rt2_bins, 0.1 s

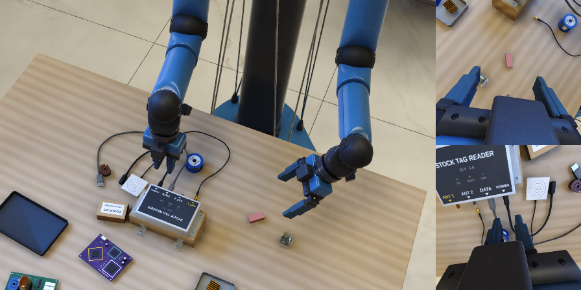R 533 -197 112, 5 0 -100, -18 -98 -1, 24. L 558 116 125, 15 -56 -82, -97 -25 0, 94. Base. Camera 1398 35 1495, -57 -7 -82, -19 98 5

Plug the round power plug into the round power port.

0 116 130 140 128 122 128 121 128 128 128 128 128 128 0 128 128 128
